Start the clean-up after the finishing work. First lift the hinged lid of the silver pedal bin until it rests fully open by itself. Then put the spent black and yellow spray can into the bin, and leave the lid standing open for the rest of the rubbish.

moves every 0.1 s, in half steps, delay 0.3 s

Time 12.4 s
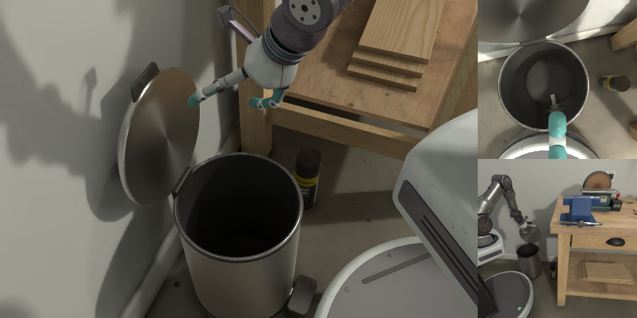C550 R498625382464590526587522544118t500407606i580546608m489506623e530516358

R503540501e500542500
R503538501e502540499
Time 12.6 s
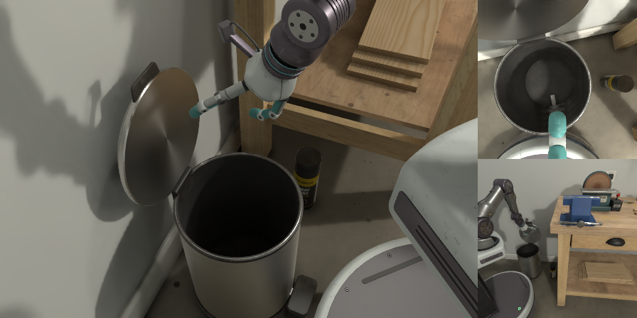C550 R498630382464590526587522544118t500407606i580546608m489506623e530522359

R502540499e502542499
R503546501e498548501
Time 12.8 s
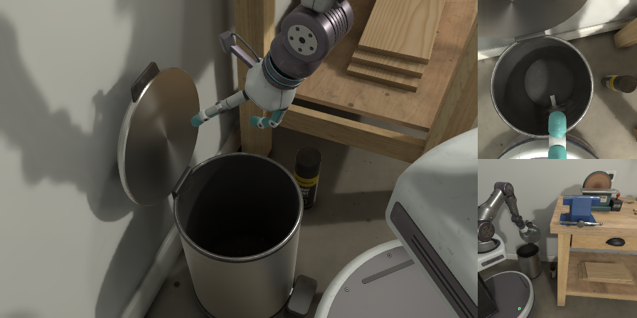C550 R498635382464590526587522544118t500407606i580546608m489506623e530526359

R503544501e500544500
R501542502e500544500
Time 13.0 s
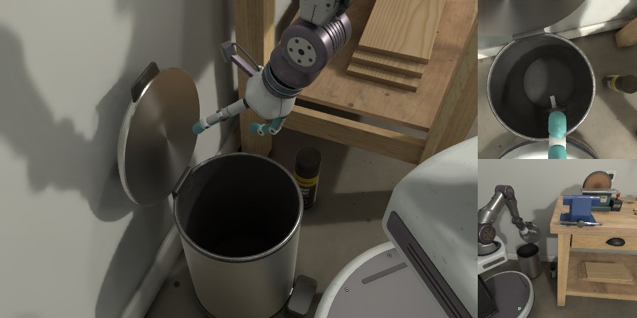C550 R498639382464590526587522544118t500407606i580546608m489506623e530530359

R502540499e502542499
R502542499e500544500
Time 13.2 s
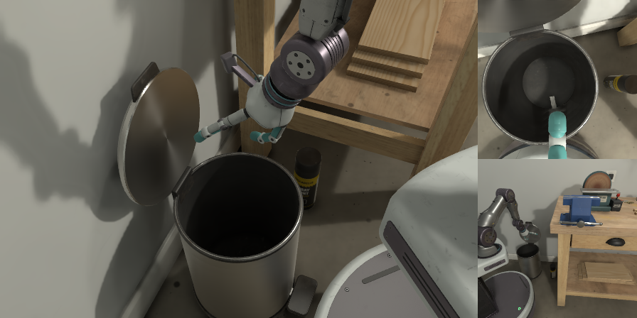C550 R498644382464590526587522544118t500407606i580546608m489506623e530535359

R503542501e500544500
R501542502e500544500
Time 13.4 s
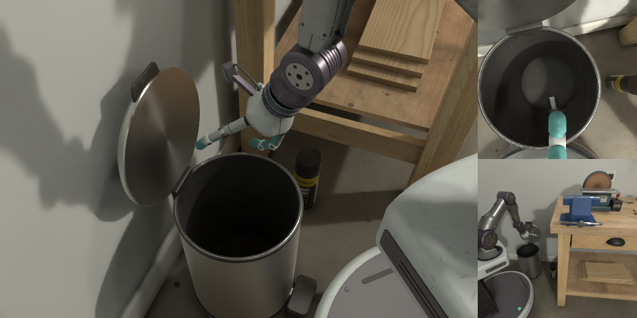C550 R498648382464590526587522544118t500407606i580546608m489506623e530540359

R501542502e500544500
R502542499e500542500
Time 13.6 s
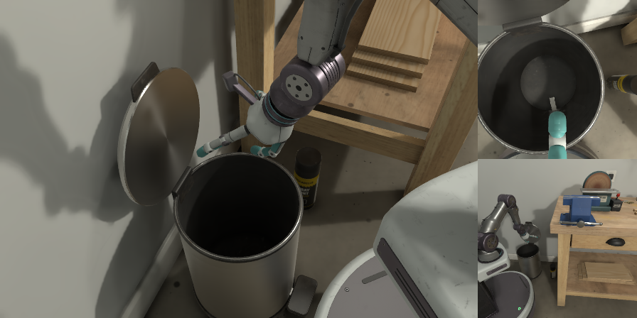C550 R498652382464590526587522544118t500407606i580546608m489506623e530544358

R503536501e504538499
R503526501e505528496
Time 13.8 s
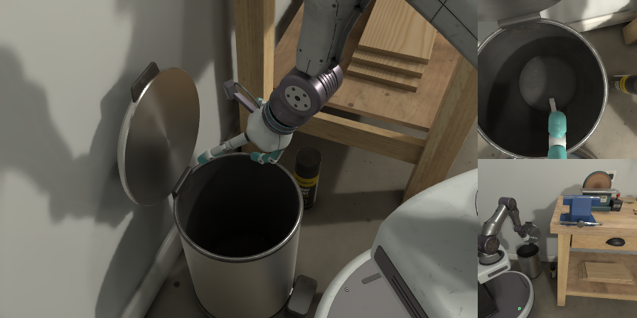C550 R498657382464590526587522544118t500407606i580546608m489506623e530549358

R503512501e505516496
hold
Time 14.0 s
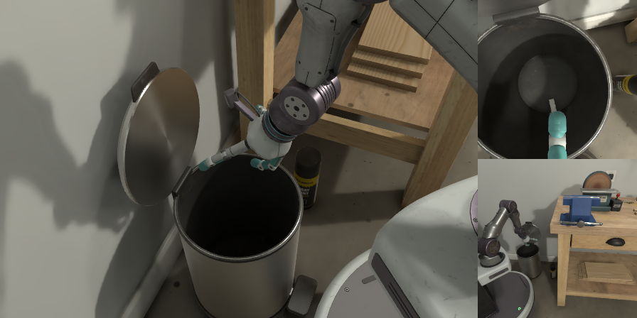C550 R498661382464590526587522544118t500407606i580546608m489506623e530553358

hold
hold
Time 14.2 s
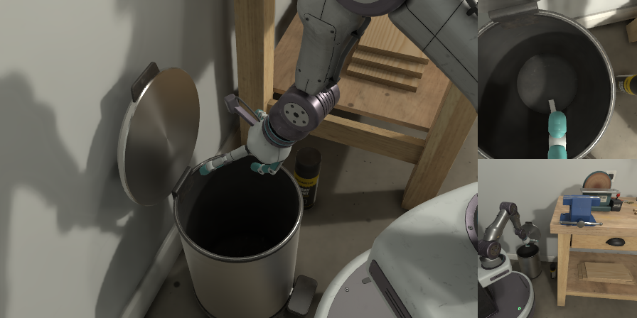C550 R498664382464590526587522544118t500407606i580546608m489506623e531556358

hold
R511502515500506500500t500509507i483490511m484509503
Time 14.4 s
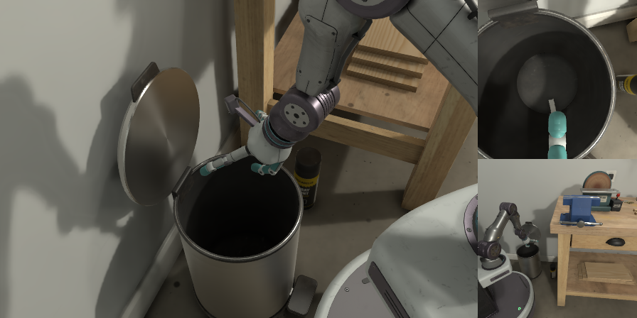C550 R498664382464590526587522544118t500407606i580546608m489506623e531557358

R525504532500512500500t500533517i469482515m462522500
R544508557497520499500t500533516
R559510575497526499500
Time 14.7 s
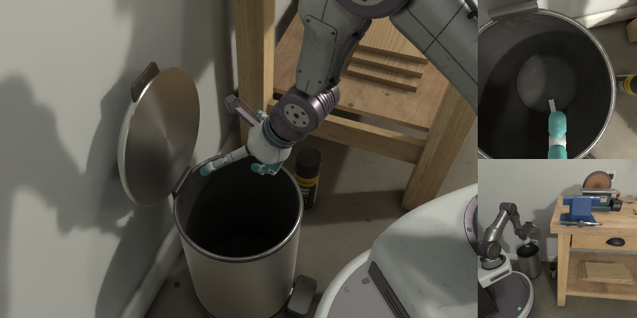C550 R498664382464590526587522544118t500407606i580546608m489506623e531557358

R570510589497530499500t500512503
R574512595497532499500
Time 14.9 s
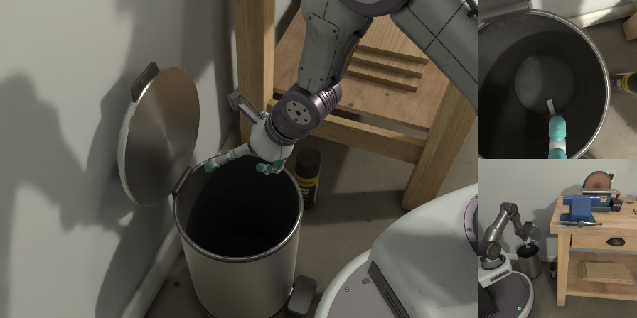C550 R500664385465590527589522541111t500417614i567539617m477513626e532557360

R577518597497532497500t500503500
R576526595497530497500
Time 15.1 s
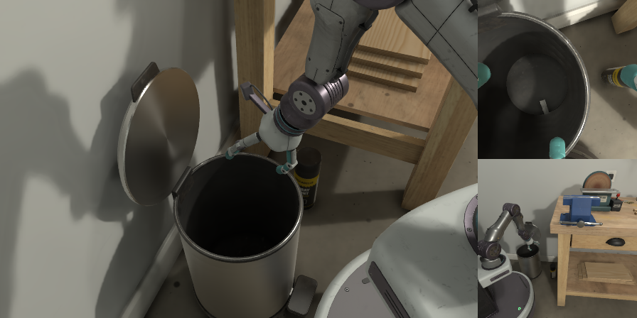C550 R505665392469590530592521532101t500438623i551530623m456526624e535558364

R575536593497528499500
R572550588497526499500
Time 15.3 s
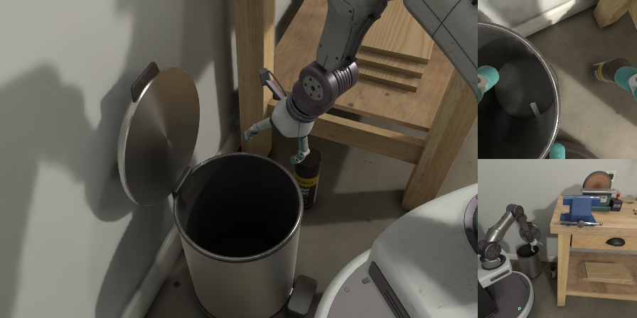C550 R512666401473591532595521521099t500442624i549529623m452528623e539560370

R561570575497522499500
R549588558498518501500
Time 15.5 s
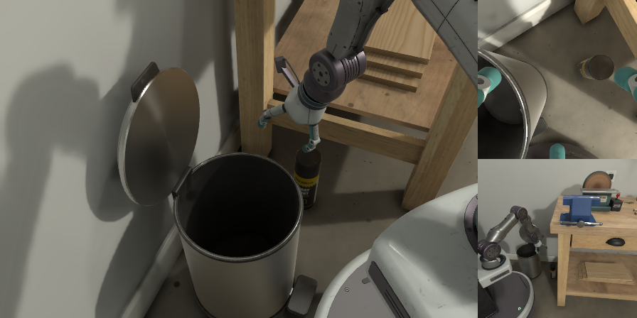C550 R519669411477592533597520511099t500444623i549528623m452528623e544563375

R537602540500512500500
R526610527500506500500
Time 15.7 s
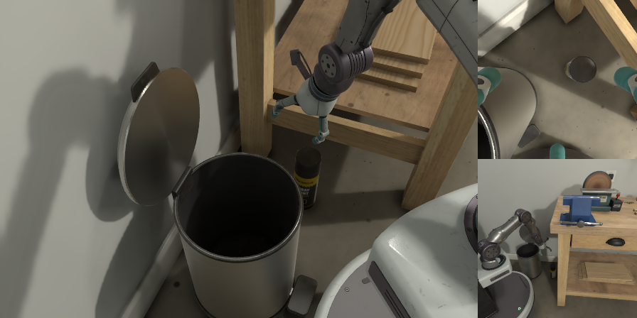C550 R526674420481592534598520501099t500444623i549528623m452528623e548568381

R518608517500504500500
R512600511
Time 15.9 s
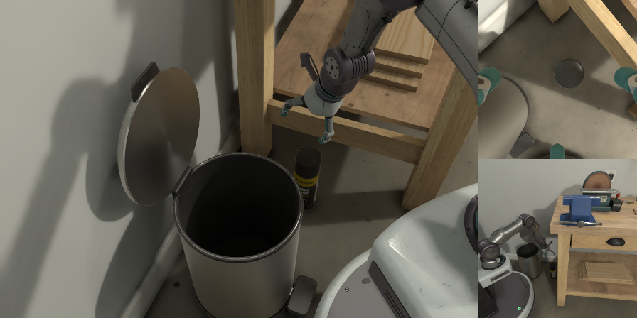C550 R531683426484593534598519494099t500444623i549528623m452528623e550577386

R506576504
R503552501
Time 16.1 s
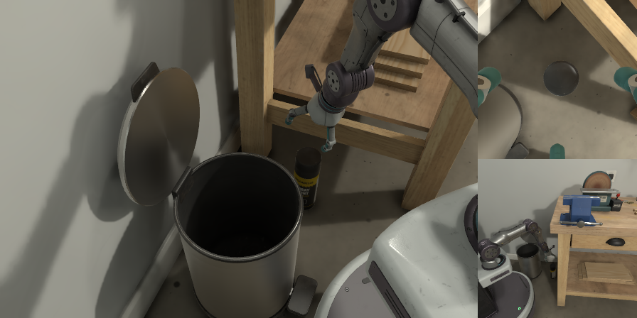C550 R533694429485593534598519491099t500444623i549528623m452528623e551588389

R502524499
R502508499
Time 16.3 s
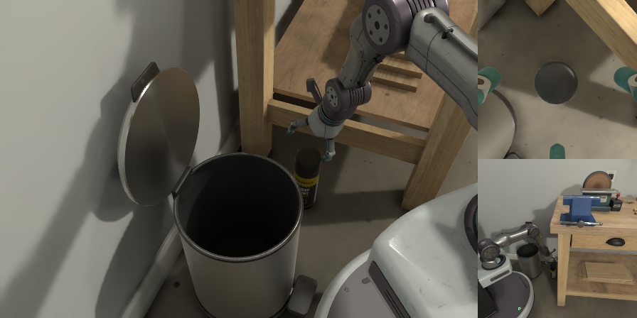C550 R535705430486593534598519490099t500444623i549528623m452528623e551598390

hold
hold
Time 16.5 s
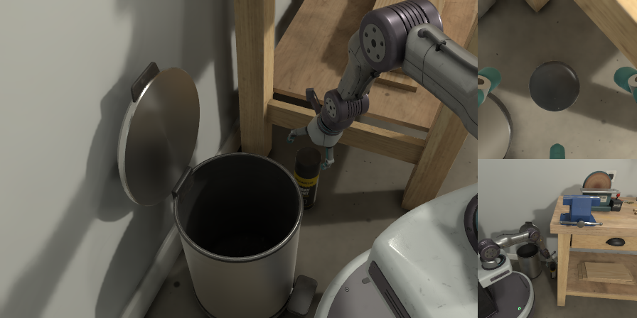C550 R535710430486593535598519490099t500444623i549528623m452528623e552604390

hold
hold
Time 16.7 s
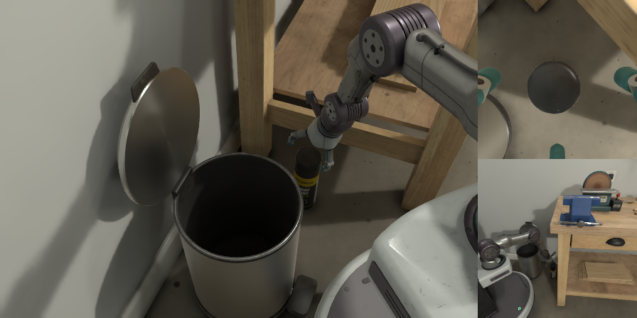C550 R535712430486593535598519490099t500444623i549528623m452528623e552605390

hold
R499498498
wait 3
R498514501t500504500i496498500m504498500
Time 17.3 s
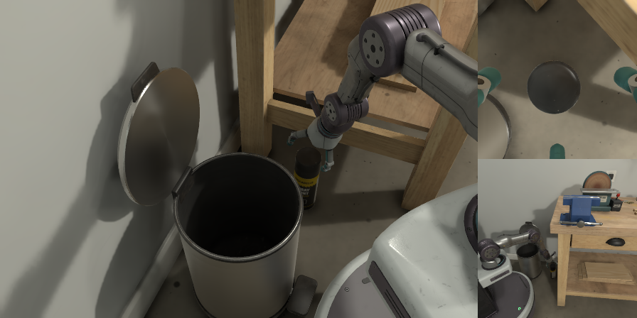C550 R535712430486593535598519490099t500444623i549528623m452528623e552605390

R496532501
R494560502500498500500t500504500i496498500m504498500
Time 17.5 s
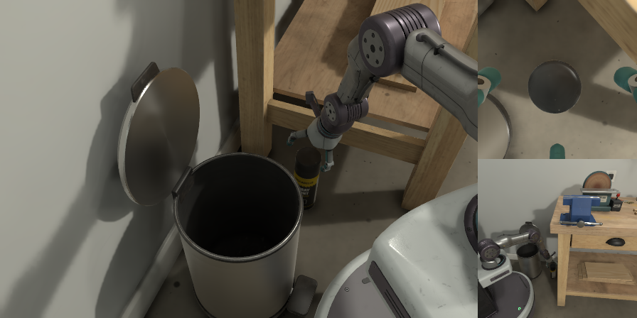C550 R535711430486593535598519490099t500444623i549528623m452528623e552605390

R496578501t500503500i496498500m504498500
R498586501i496498500m504497500
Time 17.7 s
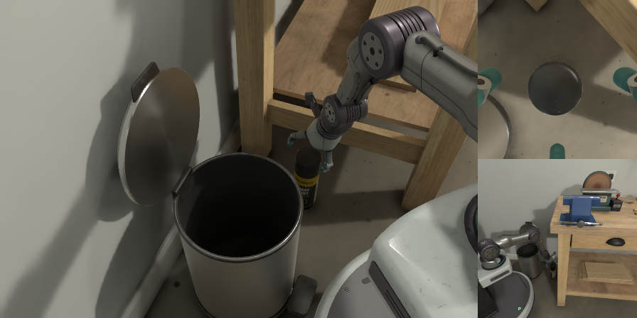C550 R535713430485593535598519490095t500445623i548527623m453527623e552606390

R500582500t500497500i496498500m504497500
R500562500i496498500m504497500
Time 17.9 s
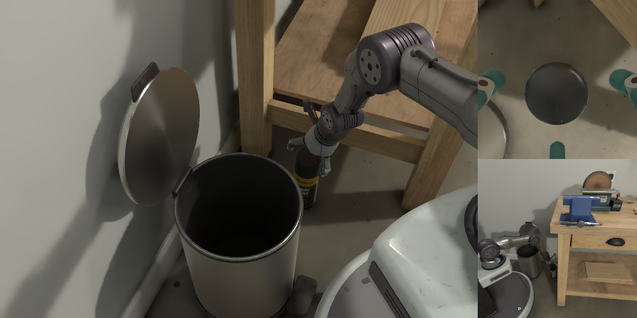C550 R534720430485593534598519491091t500448623i545526623m455526623e552613389

R499540498i496497500m504497500
R500518500i496497500m504497500
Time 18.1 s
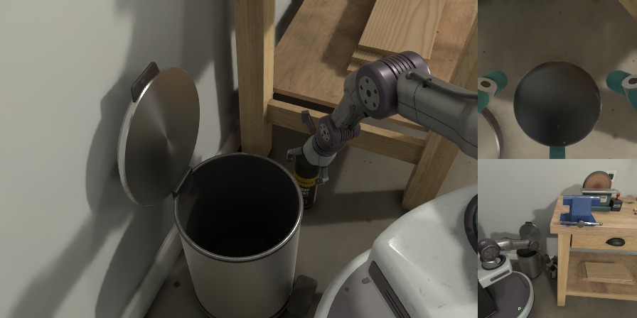C550 R534729431485593534598519491086t500449623i543525623m458524623e553623386

R500506500i496497500m504497500
Ri496497500m504497500
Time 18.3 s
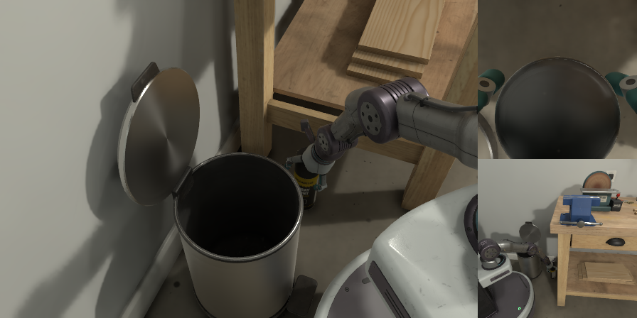C550 R534735430485593534598519491085t500446623i541524623m460523623e554633382

Ri496497500m504497500
Ri499500500m504497500
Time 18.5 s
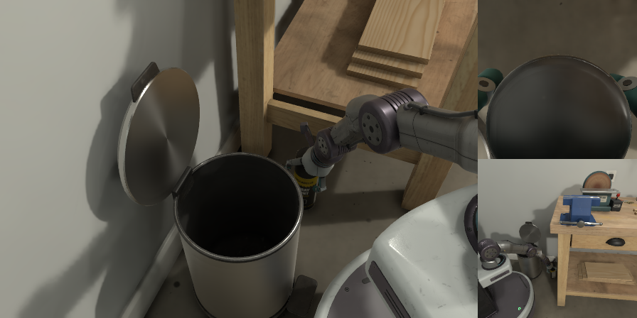C550 R534737430485593535598519491082t500445623i539522623m462522623e555637380

Rm504498500
Rm504498500
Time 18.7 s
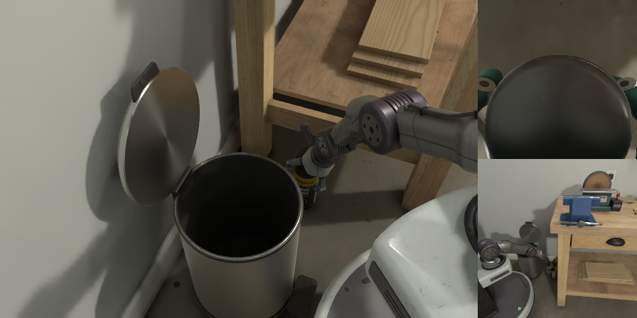C550 R534737430485593535598519491079t500445623i537521623m465520623e555637380

Rm504498500
Rm504498500
Ri499500500m504498500
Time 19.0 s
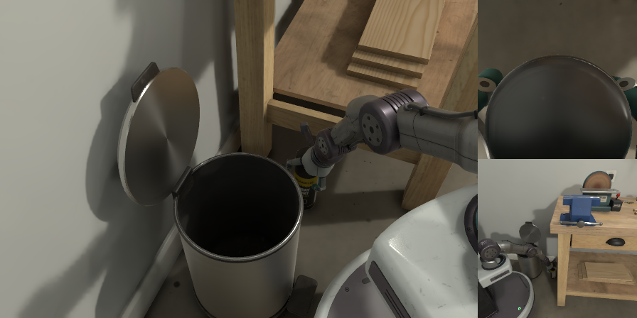C550 R534737430485593535598519491076t500445623i537522623m468519623e555637380

Rm504497500
Rt500507500i498499500m501499500
Rt500514500i490494499m508495498
